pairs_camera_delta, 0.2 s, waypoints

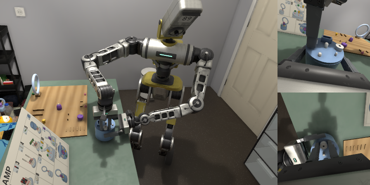R -166 171 989, -9 83 55, -96 8 -28, 28. L -173 183 1042, -97 21 -9, -20 -56 80, 103. Base. Camera 798, 9 -82 -56

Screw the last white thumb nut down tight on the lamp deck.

R: position x=+0 y=+0 z=+0 rotation rx=+0.0 ry=+0.3 rz=+0.2 grip=-10 | L: position x=+0 y=+0 z=+0 rotation rx=+0.0 ry=+0.0 rz=-0.1 grip=-8 | base forward=+0 left=+0 turn_left=+0.0
